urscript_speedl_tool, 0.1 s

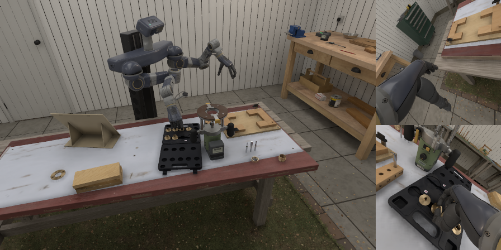R -83 745 1094, 16 99 -2, 24 -6 -97, 2, tips 18 34 106, 19 57 107, 6 45 63, -10 43 56, -22 42 51. L 243 611 1566, 0 100 0, -81 0 58, 96, tips 15 12 123, 21 -106 124, 4 -106 125, -13 -107 122, -28 -104 102. Base. Camera 774, -3 55 84, 100 6 0

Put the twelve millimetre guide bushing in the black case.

speedl(in_tool([0.010, -0.006, 0.017, 0.00, -0.57, -0.04]), a=5) # right
rq_move(255) # right
set_thumb([0.000, 0.000, 0.000]) # right
set_index([0.000, 0.000, 0.000]) # right
set_middle([0.000, 0.000, 0.000]) # right
set_ring([0.000, 0.000, 0.000]) # right
set_little([0.000, 0.000, 0.000]) # right
speedl(in_tool([0.000, 0.000, 0.000, 0.00, 0.00, 0.00]), a=5) # left
rq_move(0) # left
set_thumb([0.000, 0.000, 0.000]) # left
set_index([0.000, 0.000, 0.000]) # left
set_middle([0.000, 0.000, 0.000]) # left
set_ring([0.000, 0.000, 0.000]) # left
set_little([0.000, 0.000, 0.000]) # left
set_base([0.000, 0.000, 0.00])
